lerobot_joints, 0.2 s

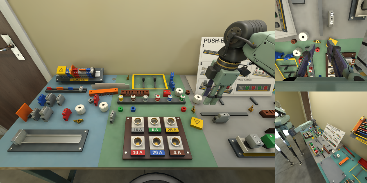R joints 71 112 -77 104 -65 97 109, 668 -106 122, 0 0 -100, -94 -33 0, 37. Torso joints 569. Base. Camera 233 31 484, 67 27 -69, 38 -93 0
{"j1.pos": 70.6, "j2.pos": 112.5, "j3.pos": -76.6, "j4.pos": 104.4, "j5.pos": -64.8, "j6.pos": 96.6, "j7.pos": 108.7, "grip.pos": 31, "t1.pos": 569.5, "forward.pos": 0.0, "left.pos": 0.0, "turn_left.pos": 0.0}

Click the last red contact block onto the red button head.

{"j1.pos": 61.6, "j2.pos": 113.5, "j3.pos": -78.5, "j4.pos": 101.7, "j5.pos": -64.0, "j6.pos": 95.7, "j7.pos": 115.2, "grip.pos": 31, "t1.pos": 569.4, "forward.pos": -0.1, "left.pos": 0.0, "turn_left.pos": 0.0}
